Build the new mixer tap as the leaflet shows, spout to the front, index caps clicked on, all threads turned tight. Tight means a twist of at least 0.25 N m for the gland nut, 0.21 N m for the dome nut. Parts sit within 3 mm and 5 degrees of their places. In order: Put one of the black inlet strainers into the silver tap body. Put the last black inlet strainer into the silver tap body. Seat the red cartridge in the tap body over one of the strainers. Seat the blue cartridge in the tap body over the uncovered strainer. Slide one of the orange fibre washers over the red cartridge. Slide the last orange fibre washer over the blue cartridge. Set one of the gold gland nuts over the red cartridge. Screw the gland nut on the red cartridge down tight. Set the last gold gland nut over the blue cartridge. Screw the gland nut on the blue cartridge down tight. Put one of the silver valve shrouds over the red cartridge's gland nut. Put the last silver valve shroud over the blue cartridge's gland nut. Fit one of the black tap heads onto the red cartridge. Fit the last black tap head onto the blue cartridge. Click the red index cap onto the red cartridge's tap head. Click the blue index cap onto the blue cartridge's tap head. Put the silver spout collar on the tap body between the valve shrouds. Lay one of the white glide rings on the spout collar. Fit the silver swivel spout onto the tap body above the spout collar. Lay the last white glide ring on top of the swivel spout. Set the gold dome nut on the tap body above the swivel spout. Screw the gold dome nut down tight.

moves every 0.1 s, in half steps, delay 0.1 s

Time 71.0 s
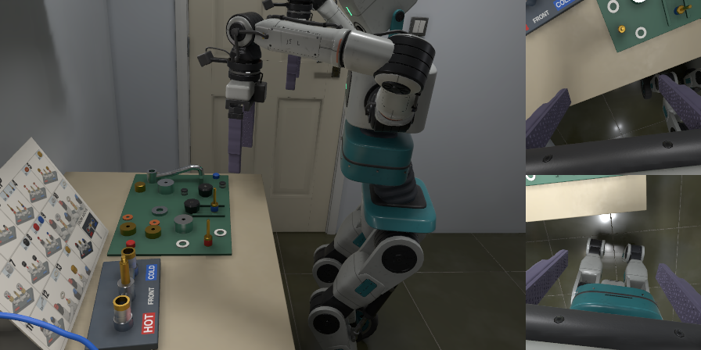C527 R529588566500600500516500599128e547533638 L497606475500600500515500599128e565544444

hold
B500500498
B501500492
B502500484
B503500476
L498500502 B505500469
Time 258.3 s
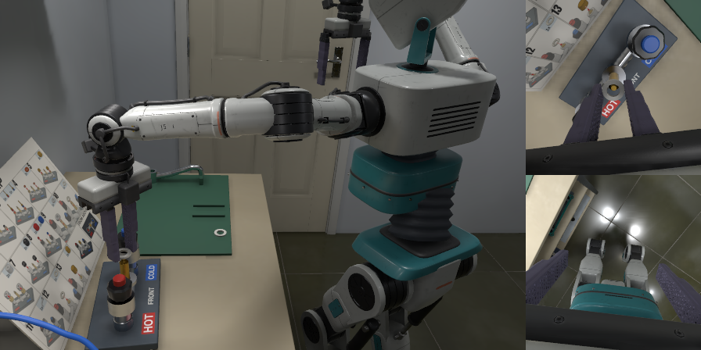C527 R564588575500600500586500550128e631533607 L442644433500600500557500582031e516565430

L500540500
L500540500
L500538500
L500534500
L500530500
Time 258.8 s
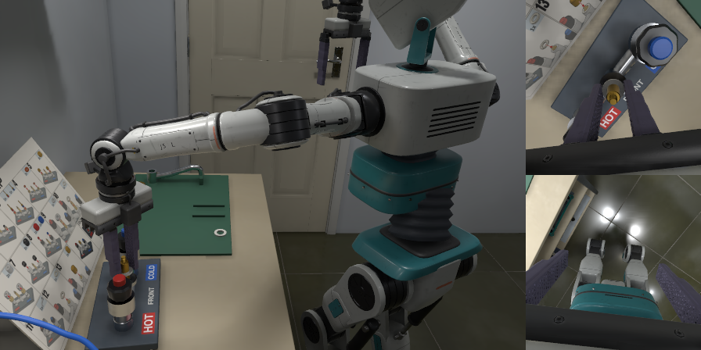C527 R564588575500600500586500550128e631533607 L442655434500600500557500582031e514569430

L500518500
hold
hold
L500500500500500498510
hold
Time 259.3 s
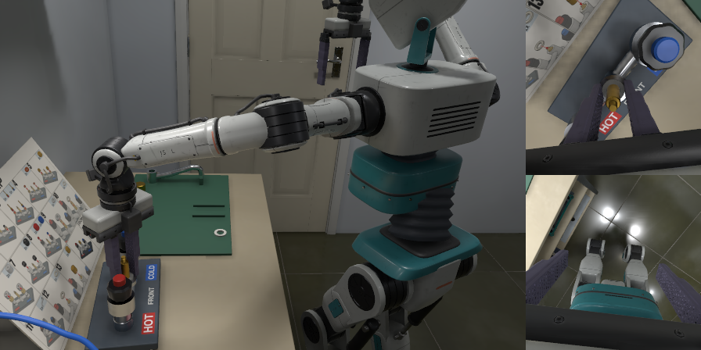C527 R564588575500600500586500550128e631533607 L442658434500600500557500582031e514570430

hold
hold
hold
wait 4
Le507518493
Le510532488
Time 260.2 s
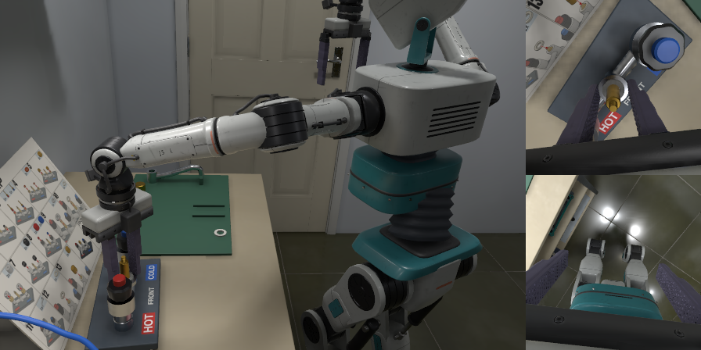C527 R564588575500600500586500550128e631533607 L442658434500600500557500582041e514570430

Le510538488
Le508538490
Le507536493
Le505532495
hold
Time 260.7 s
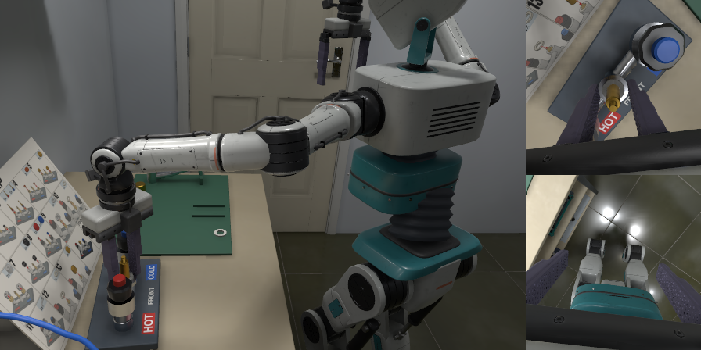C527 R564588575500600500586500550128e631533607 L442658434500600500557500582041e516580427

hold
hold
hold
L498482500
L498460502
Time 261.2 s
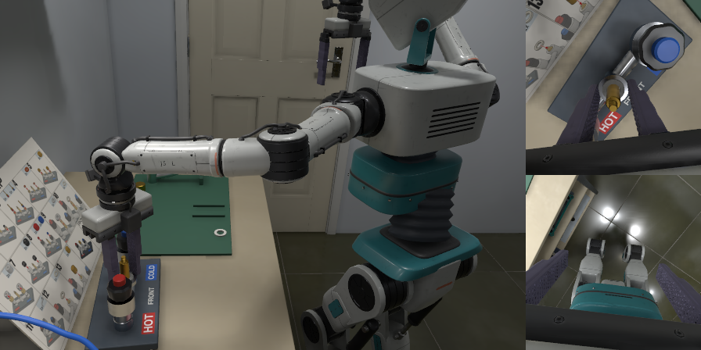C527 R564588575500600500586500550128e631534607 L442657433500600500557500582041e516582427

L500436512502496502500
L497418529503490504500
L494422562503488504500
L490436596503486504500e480492512
L487456614503484504500e469498518
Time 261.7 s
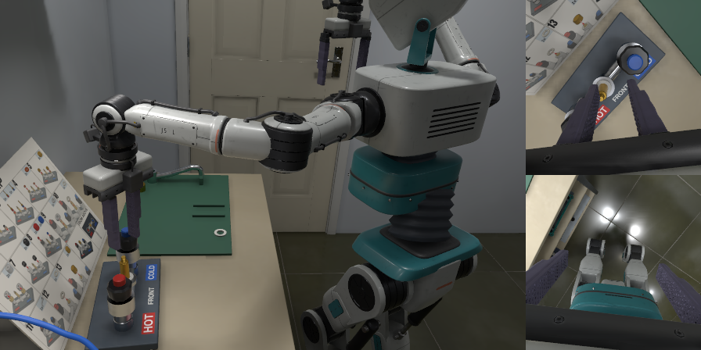C527 R564588575500600500586500550128e631533607 L440638444497600502551500586041e516577427

L487472621503484506500e462498524
L487484625503486506500e460504526
L488492627503486506500e451508534
L486500627503484506500
L485504625503484506500
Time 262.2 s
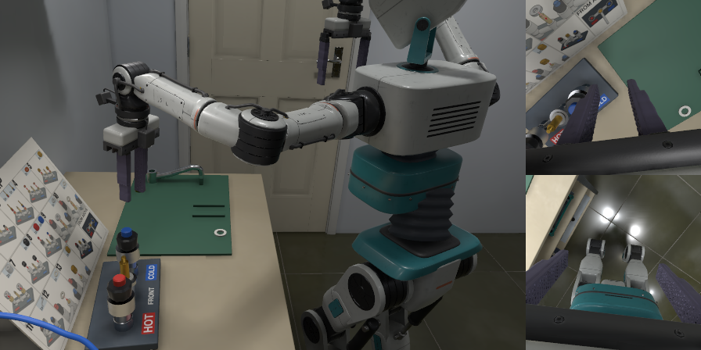C527 R564588575500600500586500550128e631533607 L436632478492600502538501593041e505577434

L487508625503484506500
L487512625503486506500
L485516625503486506500
L485520623503484506500
L487524623503484506500
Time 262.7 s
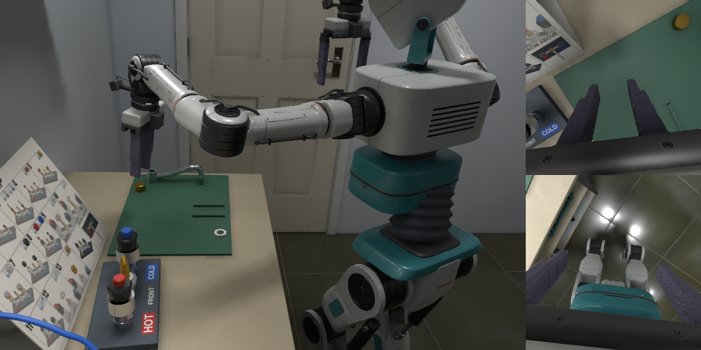C527 R564588575500600500586500550128e631533607 L432636513487599503523501597041e489582451

L487526621503486507500
L487530621502486508500
L487534621502484508500
L486540619502484508500e479522602
L487544612501486506500
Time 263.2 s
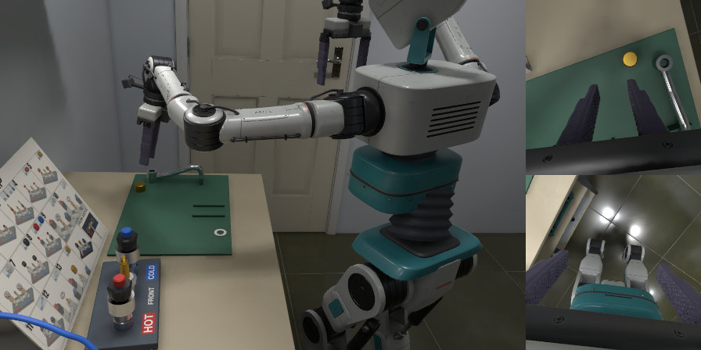C527 R564588575500600500586500550128e631533607 L429644546481598501508500600041e477591478

L487550600501488506500
L489556582501488506500
L493548550501490506500
L494536523
L497520507503498504500
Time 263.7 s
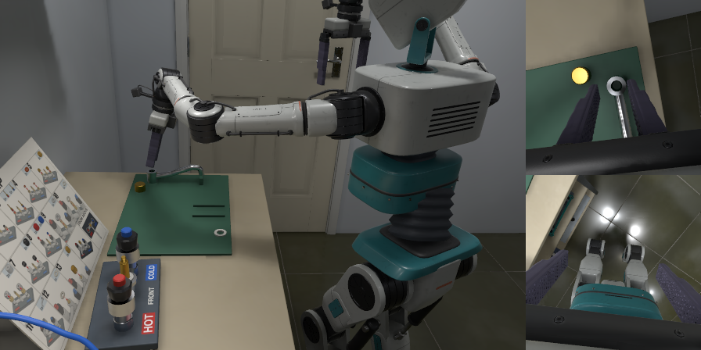C527 R564588575500600500586500550128e631533607 L426658568477597499497501600041e476597502

L498508500
hold
hold
L502510500500494500500
L502520502500488500500
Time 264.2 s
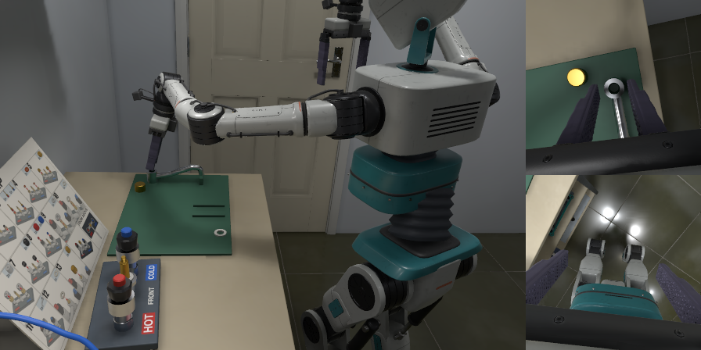C527 R564588575500600500586500550128e631533607 L426660568476597499495500600041e476598502

L502518502
L500512500500496500500
L500522500
L500536500
L500538500
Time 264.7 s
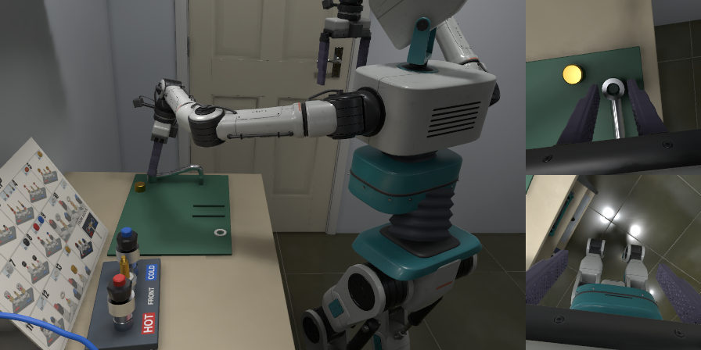C527 R564588575500600500586500550128e631533607 L426666569476597498490500600041e477600503

L500530500500502500460
L500516500
L500504500500500500500
hold
hold
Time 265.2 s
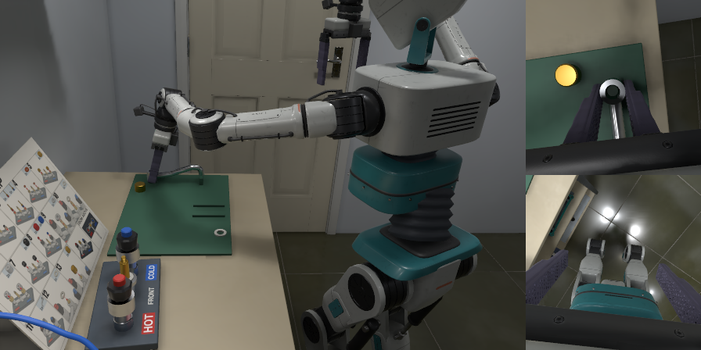C527 R564588575500600500586500550128e631533607 L426671569476597498491500600031e477602504

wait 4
L500482500
L500464500
L500452500
L501448496
L503444475500498498500e495476473
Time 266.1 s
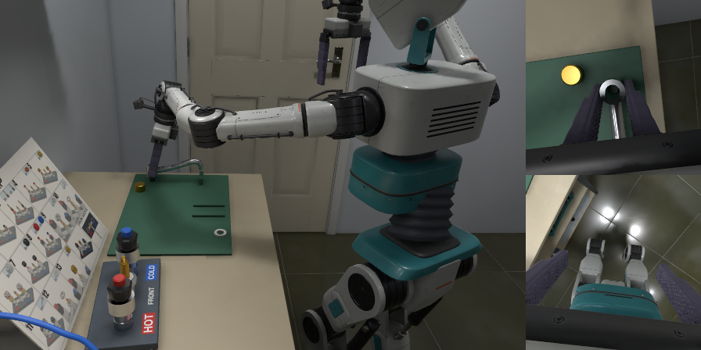C527 R564588575500600500586500550128e631533607 L426665569476597498491500600031e477600503

L506446446e492474449
L508450415500498498500e496472415
L511454390
L513460377500496498500
L514466373
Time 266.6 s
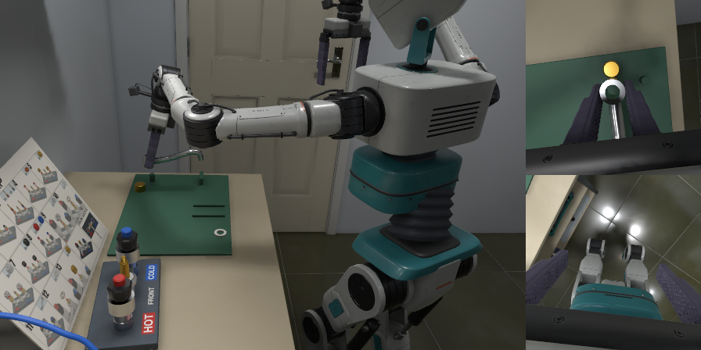C527 R564588575500600500586500550128e631533607 L428650551476597498490500599031e476593485

L516470373500496498500
L516472373
L514476371500498498500
L514478371500496498500
L514480371e567466416
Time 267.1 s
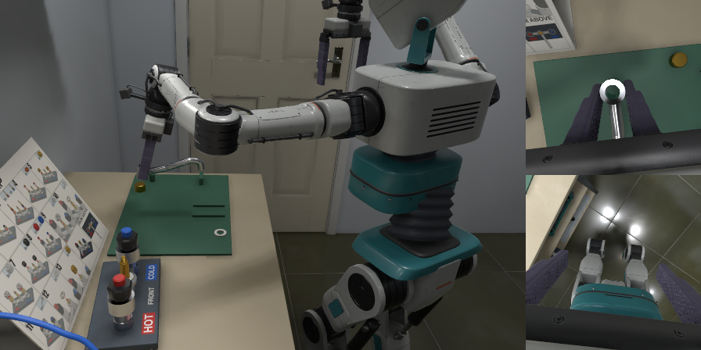C527 R564588575500600500586500550128e631533607 L432642516475597497487499599031e487582453

L514480371498496498500e573474423
L514484371e575478433
L514486371500498498500e576482441
L512486371500496498500
L514490371
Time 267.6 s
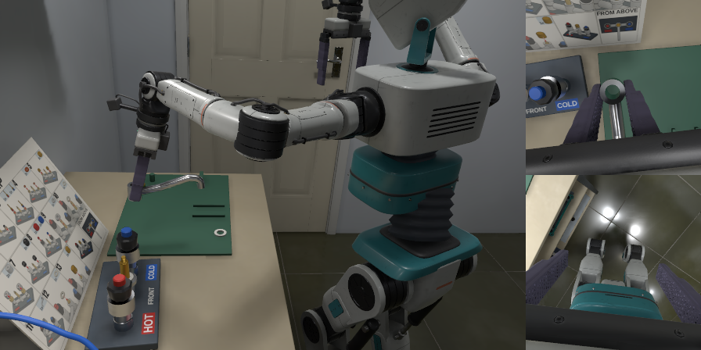C527 R564588575500600500586500550128e631533607 L436637480476597497484499599031e509575432

L514494371500496500500
L514496371
L514502381e551508478
L511510396498498498500e536512485
L508518427498496498500
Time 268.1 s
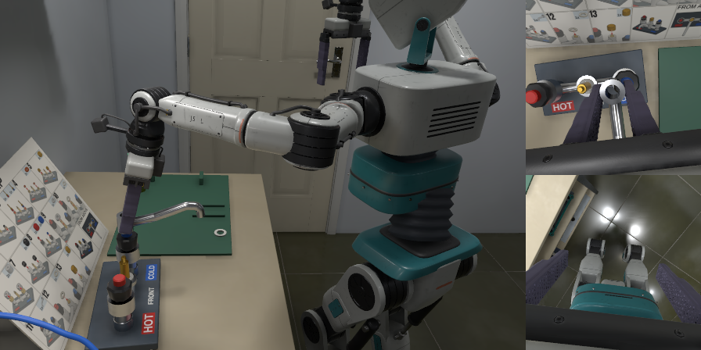C527 R564588575500600500586500550128e631533607 L440636445476597497482499598031e527574423

L504520458
L501512484
hold
hold
L500498500
hold
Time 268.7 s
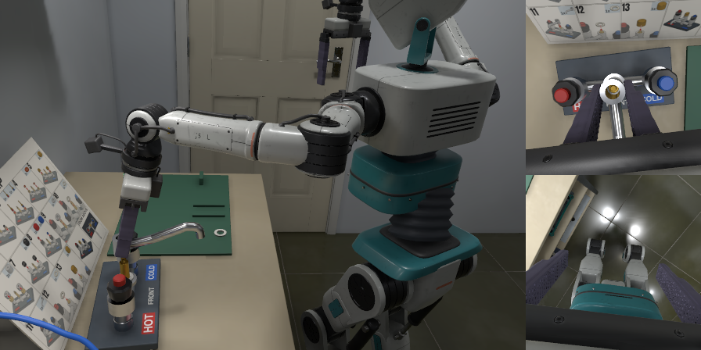C527 R564588575500600500586500550128e631533607 L442640434476597495480500598031e531575421

L500508500
L502522500500498500500
L502532500
L502534500
L500536502
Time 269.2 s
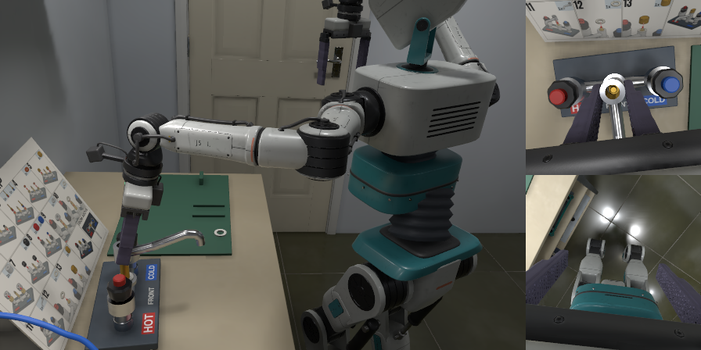C527 R564588575500600500586500550128e631533607 L442645433476597495479500598031e531576421

L500538500
L500534500
L500530500
L500522500
hold
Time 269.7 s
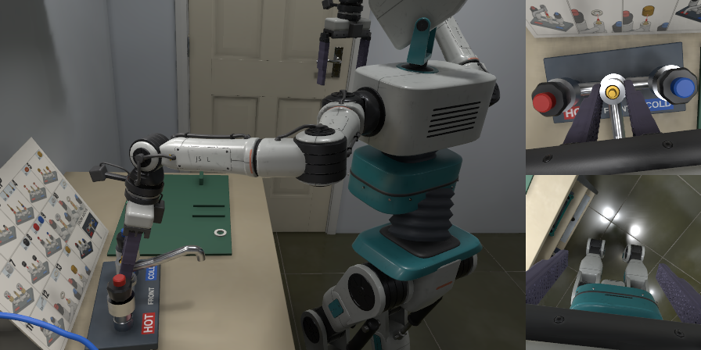C527 R564588575500600500586500550128e631533607 L442654433476597495479500598031e531579421

hold
L500500500500500500510
hold
hold
hold
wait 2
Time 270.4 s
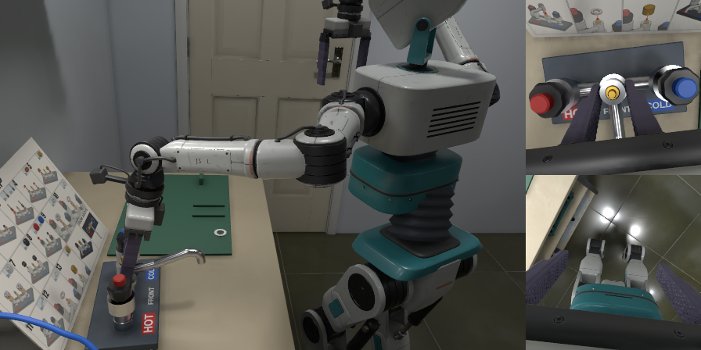C527 R564588575500600500586500550128e631533607 L442655433476597495479500598042e531579421

hold
hold
L500482500
L500462502
L506446511502502498500
L514438522501504494500e502482502
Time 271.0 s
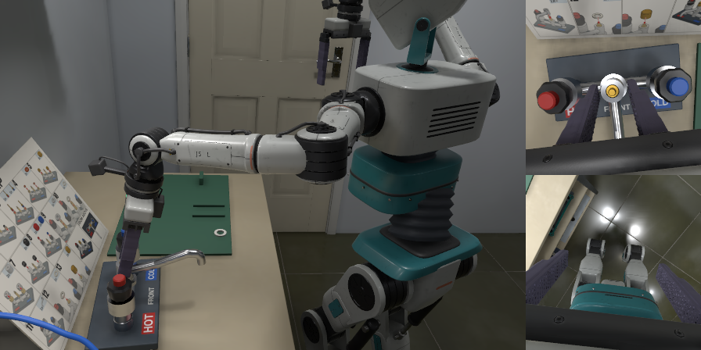C527 R564588575500600500586500550128e631533607 L442649434476597495479500598041e531578421

L534450549500506492500e504484501
L549470576500508492500e512490498
L560494592502510491500e510492498
L566512599502512489500e504492499
L567524603502512489500e491496504
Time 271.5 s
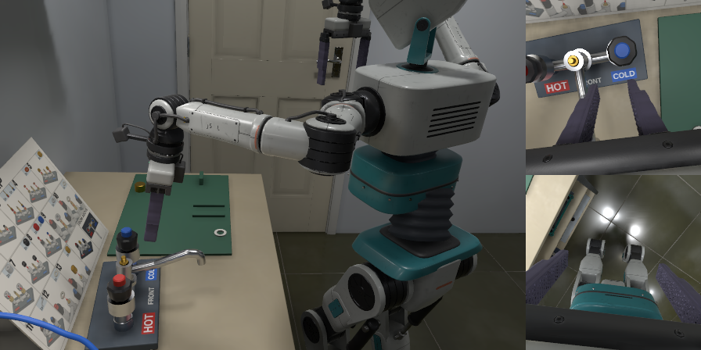C527 R564588575500600500586500550128e631533607 L454641452483599498487500599041e533574421

L565532604502510489500e479502506
L564538600502510489500
L564542598502512489500
L564548598502512489500
L563550594502510489500e440512526
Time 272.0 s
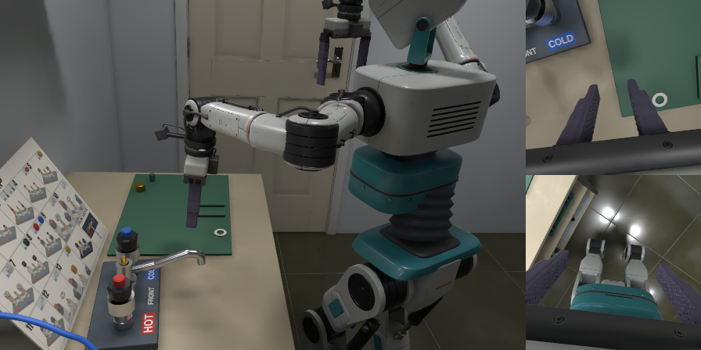C527 R564588575500600500586500550128e631533607 L472651480492600499498500600041e526573423

L557548583502510489500e440514528
L547546573500508492500e439514530
L532540551501506494500
L518528529501504496500
L510514510
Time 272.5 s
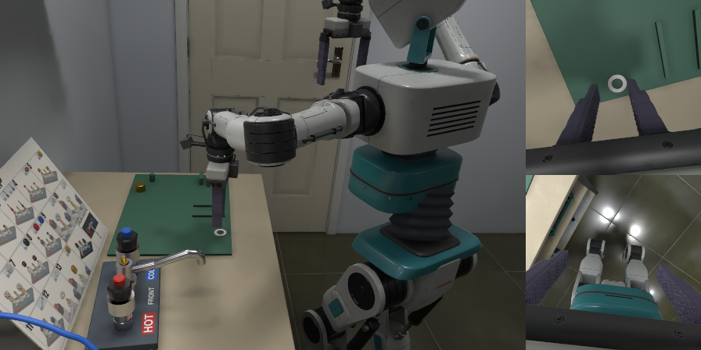C527 R564588575500600500586500550128e631533607 L484663499500600500505501600041e510576431

L503504504
hold
hold
L500510498500502500500
L502520498
L502528500
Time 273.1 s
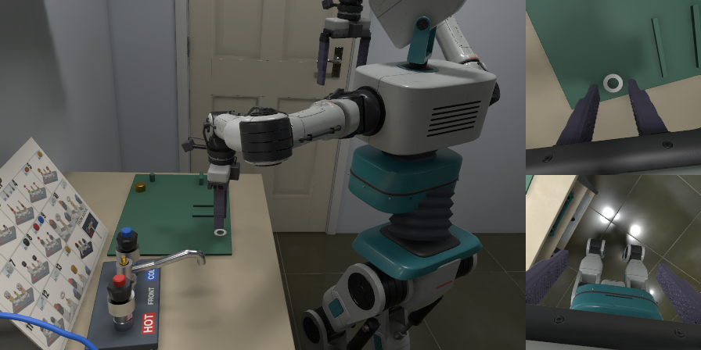C527 R564588575500600500586500550128e631533607 L485665500500600500506500600041e508577432

L500534500
L498530500
L500520500500500500460
L502510500
hold
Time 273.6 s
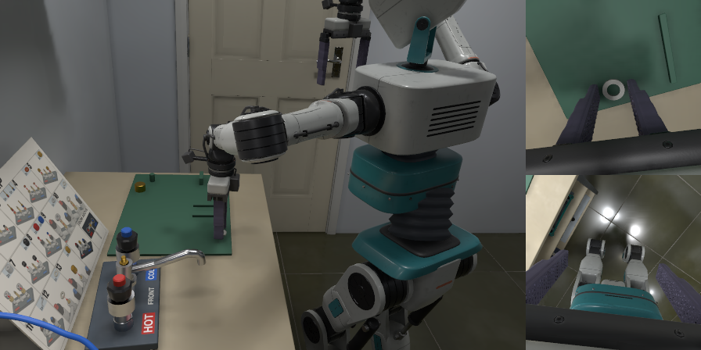C527 R564588575500600500586500550128e631533607 L485673500500600500506500600041e506577434

hold
hold
L500502498500500500500
hold
hold
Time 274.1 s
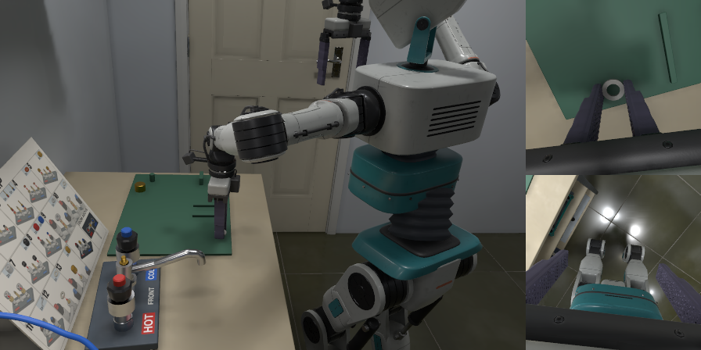C527 R564588575500600500586500550128e631533607 L485673500500600500506500600031e506577434

hold
L498484498
L495466493
L483454473e536498475
L465448448
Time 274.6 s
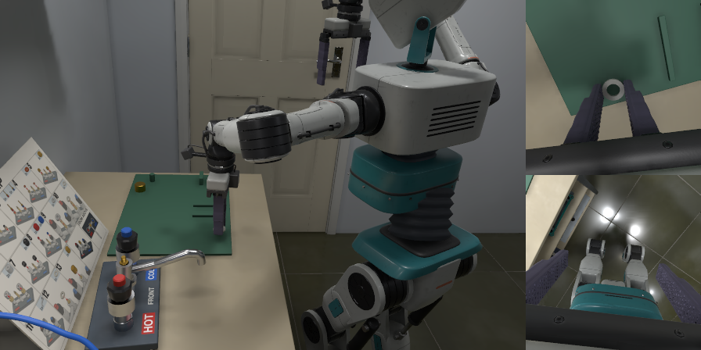C527 R564588575500600500586500550128e631533607 L484668499500600500506500600031e508576433

L449444424
L438446408500502500500
L434450401e547492479
L434454399e532500486
L433456397e519500492
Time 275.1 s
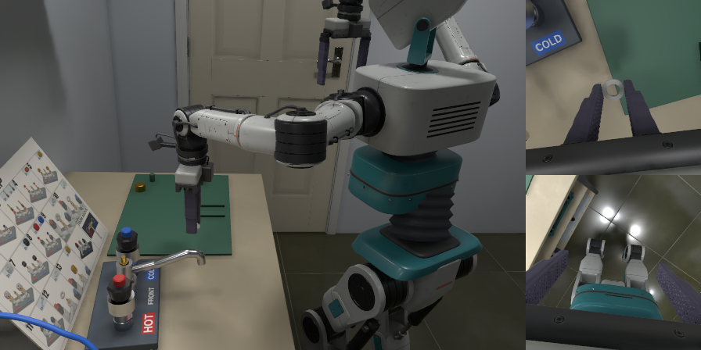C527 R564588575500600500586500550128e631533607 L469653475500600501507499600031e522573425

L431460395e504496499
L431464395e493498503
L431466397498502500500e481500508
L434472403e474502511
L440482412
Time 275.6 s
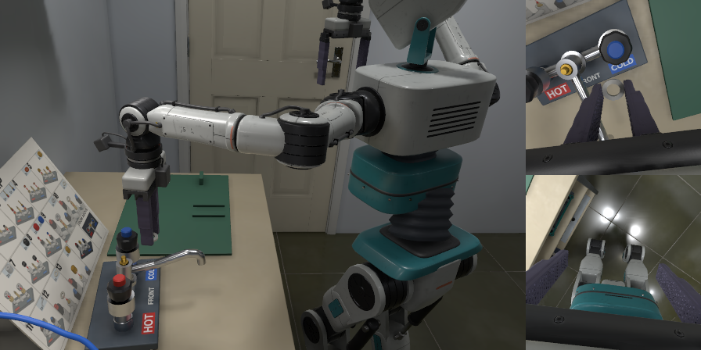C527 R564587575500600500586500550128e631533607 L448642444501600502508498600031e521574425

L455494435
L472504459496502503500
L486506480
hold
hold
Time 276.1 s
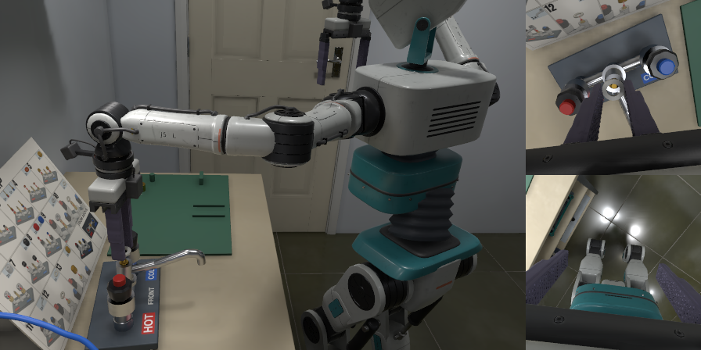C527 R564588575500600500586500550128e631533607 L442641433500600500509500600031e517574427

hold
L500512502
L500526502
L498530502
L498524500
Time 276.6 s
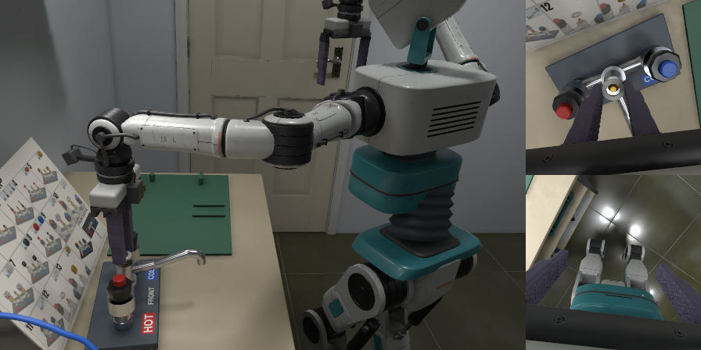C527 R564588575500600500586500550128e631533607 L442645433500600500509500600031e517575427

L500514500
hold
hold
hold
L500500500500500500511
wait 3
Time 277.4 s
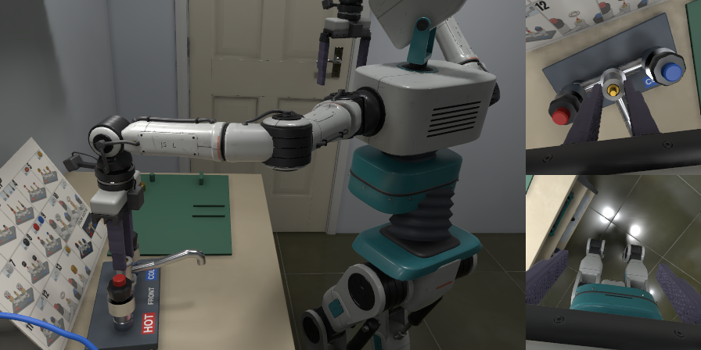C527 R564588575500600500586500550128e631533607 L442648433500600500509500600031e517576427

hold
hold
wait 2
L500480502500502500500
L500460508500506500500
L494452532500514500500
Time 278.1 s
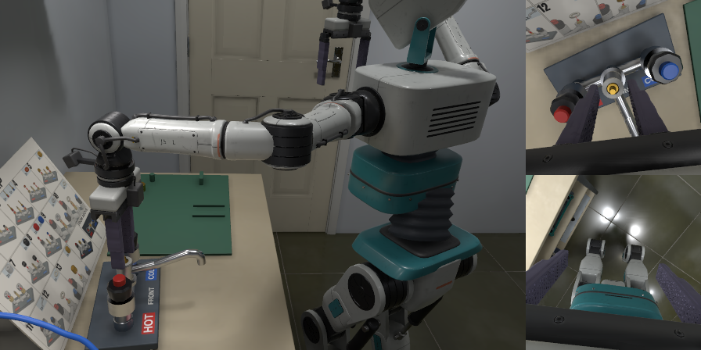C527 R564588575500600500586500550128e631533607 L442644434500600500510500600042e517575427

L488454563500524500500
L484470597500532498500
L482488618500536498500
L477502627500540500500
L477510627500540500500
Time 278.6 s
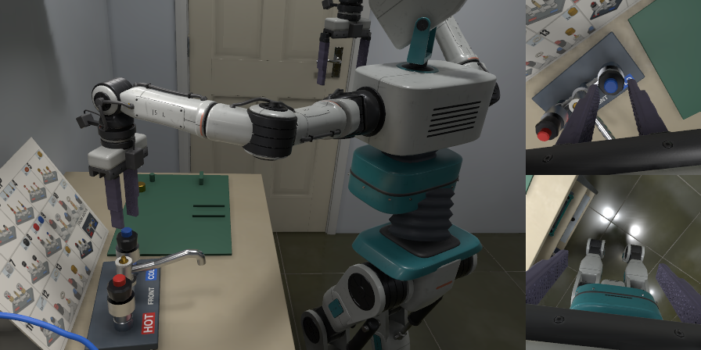C527 R564588575500600500586500550128e631533607 L437636457500600500537500593042e510573432

L479516626500538500500
L479522626502538500500
L477524625502538502500
L477526625500538502500
L479530624500538500500
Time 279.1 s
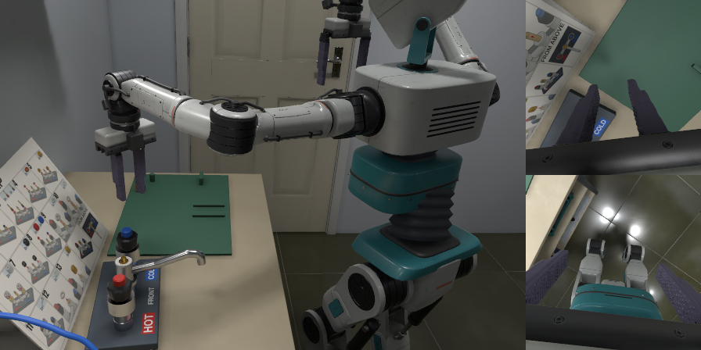C527 R564588575500600500586500550128e631533607 L431642492500600500568500573042e493579446

L479532624500538500500
L479534622502538502500
L479536622502538502500
L478538620500538502500e469534606
L478540620500538502500e477522612
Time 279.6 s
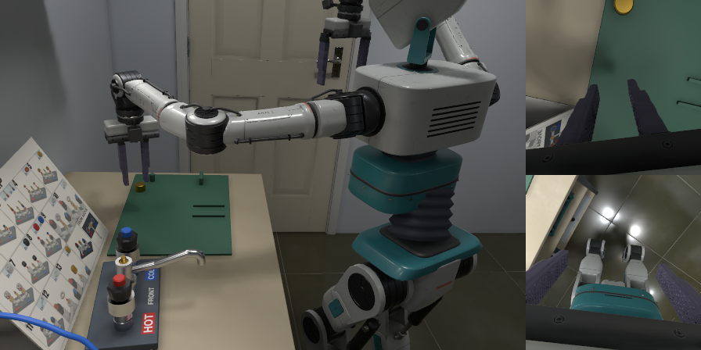C527 R564588575500600500586500550128e631533607 L425651527501600500590499543042e479590471

L481540612500536502500e487518611
L482538597500532502500
L487534568500524502500
L489526541500516502500
L493514516
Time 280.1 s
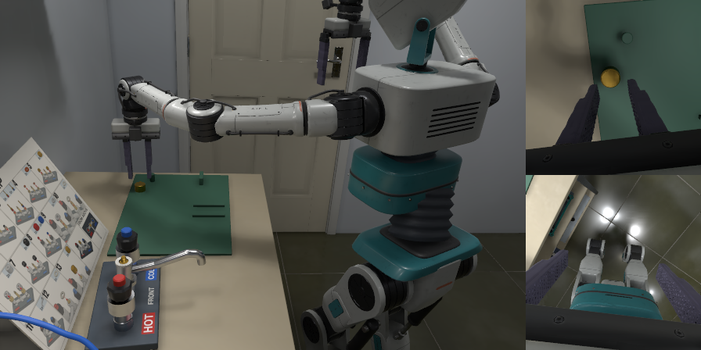C527 R564588575500600500586500550128e631533607 L421662552501600499599499515042e476595501

hold
L498500498502500502500
L500500500
hold
hold
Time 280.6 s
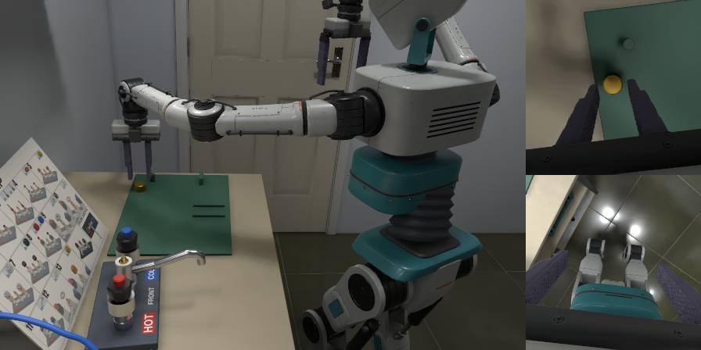C527 R564588575500600500586500550128e631533607 L420663553500600500599500513042e476596503

L498508498
L498520498
L500530500
L500534500
L500530500
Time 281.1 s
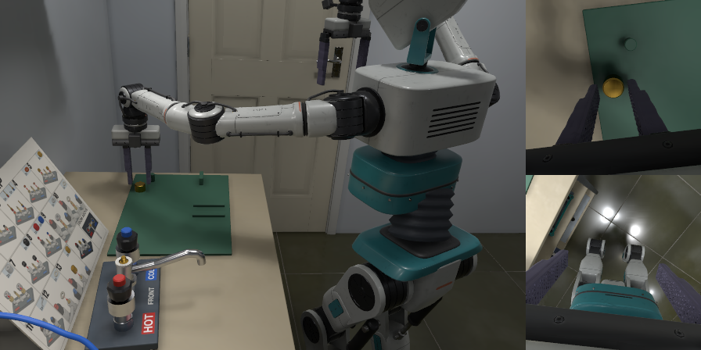C527 R564588575500600500586500550128e631533607 L420669553500600500599500514042e476598503

L500520500500500500485
L500510500
hold
L500500500
hold
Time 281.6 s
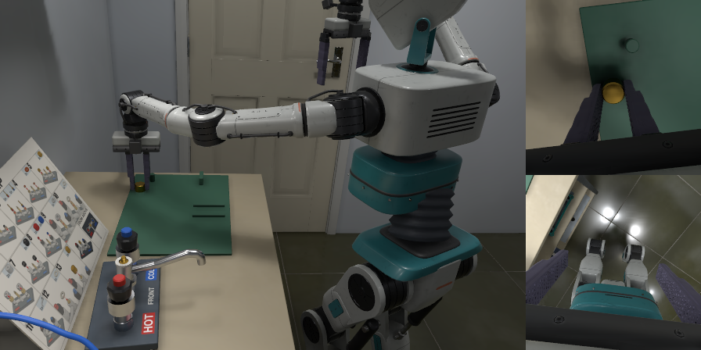C527 R564588575500600500586500550128e631533607 L420671553500600500599500513031e477599504

hold
L500500500500500500495
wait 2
L500480498500498500500
L501458494500496500500
L506436468500490500500
L512426437500482500500
L515428410500478500500
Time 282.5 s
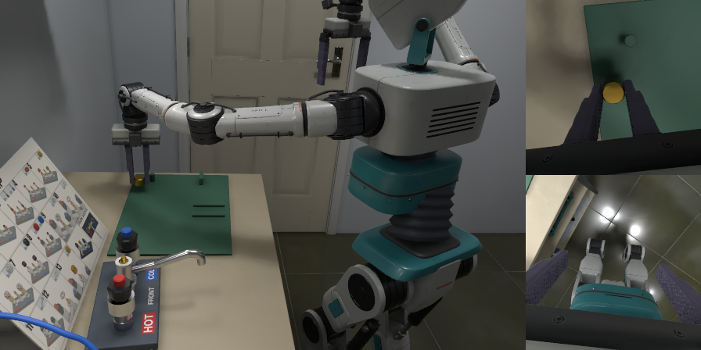C527 R564588575500600500586500550128e631533607 L421663550500600500598500517031e476597499

L520438392500478498500
L522448382500476498500
L521456376500476498500
L521462376500476498500
L523468375500476498500
